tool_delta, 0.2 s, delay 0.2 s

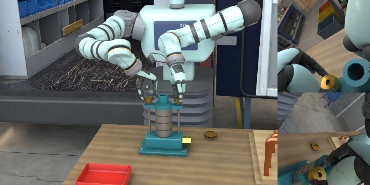R 13 477 1349, 0 100 0, 96 0 29, 12, tips 14 22 104, 14 57 105, 6 38 52. L 116 478 1330, 0 100 0, -29 0 96, 13, tips 12 -22 104, 13 -56 105, 6 -38 53. Base. Camera 673, -1 32 95, 100 4 0

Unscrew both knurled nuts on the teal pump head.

R499500500501500564504t500497500i500504500m500500501 L500500500499500563504t500503500i501497500m500500501 B500500500
